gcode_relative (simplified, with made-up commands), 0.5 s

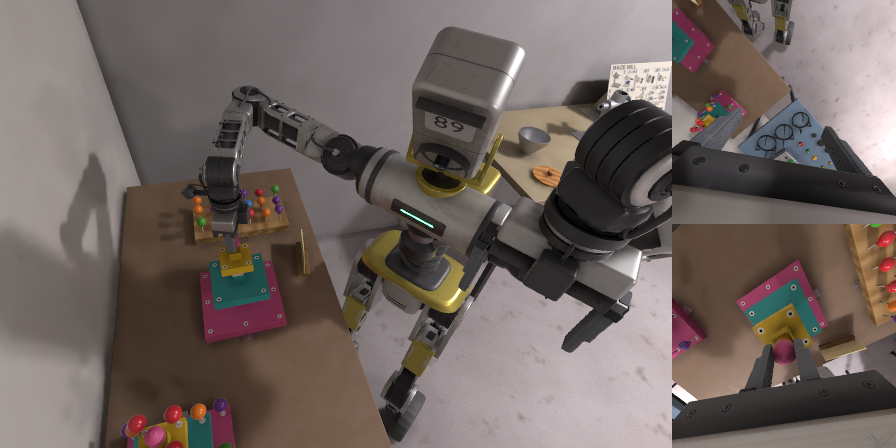R 294 -354 257, 0 0 -100, -80 -60 0, 28. L 345 209 606, 0 0 -100, 0 100 0, 110. Base. Camera 676 163 962, -60 -37 -71, -60 80 9

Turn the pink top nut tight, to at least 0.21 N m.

T1 G91 G1 X0.6 Y0.1 Z0.8 A0.0 B0.0 C-56.5 S0.4
